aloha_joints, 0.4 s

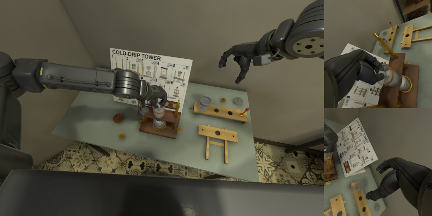R joints 126 68 -114 131 82 -59 42, 447 -196 382, 0 0 -100, 91 42 0, 64, tips 13 1 105, 20 77 106, 5 78 106, -9 34 56, -18 33 50. L joints 87 42 -106 126 50 -47 46, 417 30 217, 1 -1 -100, -61 80 -1, 5, tips 13 -29 104, 20 -46 105, 6 -48 105, -9 -37 47, -18 -35 43. Torso joints 765. Base. Head 3 59. Camera 122 3 680, 52 3 -85, 5 -100 0
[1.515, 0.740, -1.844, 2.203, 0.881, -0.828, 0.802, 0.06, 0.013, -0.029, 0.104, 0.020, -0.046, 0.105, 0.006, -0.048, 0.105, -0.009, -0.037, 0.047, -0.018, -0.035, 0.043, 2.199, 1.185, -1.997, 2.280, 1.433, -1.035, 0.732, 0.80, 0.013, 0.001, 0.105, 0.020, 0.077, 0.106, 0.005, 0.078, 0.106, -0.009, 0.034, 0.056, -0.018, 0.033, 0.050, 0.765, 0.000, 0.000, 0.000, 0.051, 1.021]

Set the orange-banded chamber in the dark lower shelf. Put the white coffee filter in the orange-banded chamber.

[1.497, 0.738, -1.847, 2.196, 0.858, -0.823, 0.807, 0.00, 0.013, -0.042, 0.099, 0.019, -0.040, 0.103, 0.005, -0.040, 0.101, -0.009, -0.037, 0.046, -0.018, -0.035, 0.043, 2.199, 1.185, -1.997, 2.280, 1.433, -1.035, 0.732, 0.80, 0.012, 0.001, 0.105, 0.020, 0.077, 0.105, 0.005, 0.077, 0.105, -0.009, 0.034, 0.056, -0.018, 0.033, 0.049, 0.765, 0.000, 0.000, 0.000, 0.051, 1.020]
